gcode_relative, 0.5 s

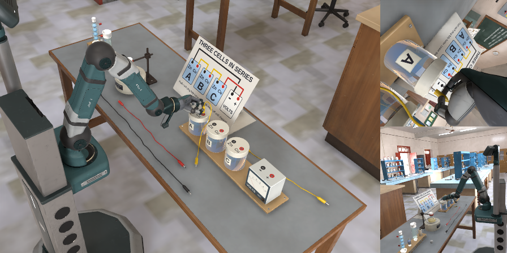R 595 -136 158, 64 -73 -22, 75 66 -4, 0, tips 20 35 106, 19 55 108, 6 45 62. Base. Camera -343 -1067 1293, 49 54 -69, 77 -64 5

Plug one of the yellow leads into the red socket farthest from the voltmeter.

M100 (thumb) 0.0 2.5 -1.5
M100 (index) 0.5 -2.5 -2.0
